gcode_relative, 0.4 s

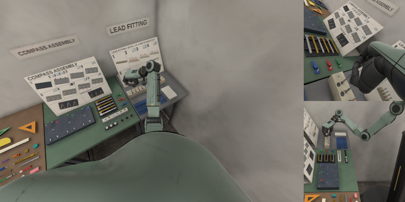R 598 315 910, -1 24 -97, 7 97 24, 0, tips 22 50 127, 26 62 129, 8 54 76, -13 52 68. Base. Head 14 56. Camera 96 16 1532, 54 14 -83, 25 -97 0

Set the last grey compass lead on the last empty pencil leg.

G91 G1 X1.1 Y-1.6 Z-0.9
